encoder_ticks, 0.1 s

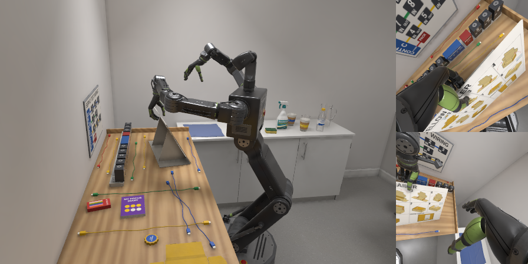R joints 128 49 -82 108 -87 98 -121, 428 -194 454, 0 0 -100, 100 0 0, 96, tips 15 -12 123, 21 106 124, 4 106 125, -13 107 122, -28 104 102. L joints 96 15 -82 66 84 -100 76, 549 52 253, -44 -21 -87, -79 -37 49, 28, tips 16 -26 123, 21 -68 125, 4 -71 125, -12 -71 121, -28 -73 110. Torso joints 440. Base. Camera -248 1558 781, 32 -88 -35, -94 -35 3
3500,2608,1120,3278,1060,3167,673,96,15,-12,123,21,106,124,4,106,125,-13,107,122,-28,104,102,3145,2216,1120,2798,3000,914,2907,28,16,-26,123,21,-68,125,4,-71,125,-12,-71,121,-28,-73,110,440,0,0,2048

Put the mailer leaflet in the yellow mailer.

3500,2608,1120,3279,1060,3167,674,96,15,-12,123,21,106,124,4,106,125,-13,107,122,-28,104,102,3142,2216,1119,2801,2999,916,2910,21,16,-37,120,21,-63,124,4,-68,124,-12,-70,121,-28,-72,110,440,0,0,2048
